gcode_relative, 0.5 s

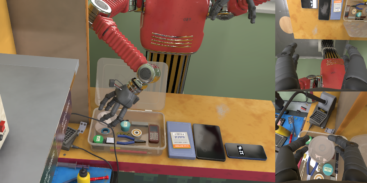R 637 -279 110, 17 -64 -75, -98 -21 -4, 48, tips 18 -38 146, 18 26 145, -18 49 147, -18 -47 146. L 418 169 454, 0 0 -100, 0 -100 0, 126, tips 18 74 147, 18 -74 147, -18 -74 147, -18 74 147. Camera 1526 -194 933, -79 3 -62, -3 100 8

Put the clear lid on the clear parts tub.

T1 G91 G1 X-0.1 Y-3.5 Z-21.6 A0.0 B0.0 C0.0 S47.9
